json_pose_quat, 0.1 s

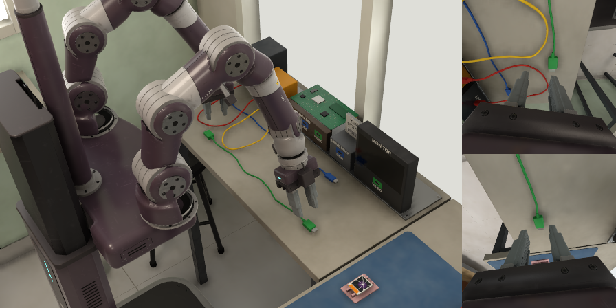R 362 -298 863, 1 -31 -95, 100 0 1, 37. L 391 124 878, 6 17 -98, -96 28 0, 37. Base. Camera -346 -1136 2051, 39 63 -68, 81 -58 -7
{"right": {"position": [0.362, -0.298, 0.863], "rotation": [0.114, 0.699, 0.698, -0.107], "gripper": 0.037}, "left": {"position": [0.391, 0.124, 0.878], "rotation": [0.074, -0.598, 0.796, 0.052], "gripper": 0.037}, "base": [0.000, 0.000, 0.000]}

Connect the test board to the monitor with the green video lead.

{"left": {"position": [0.373, 0.128, 0.870], "rotation": [0.069, -0.657, 0.749, 0.058]}}
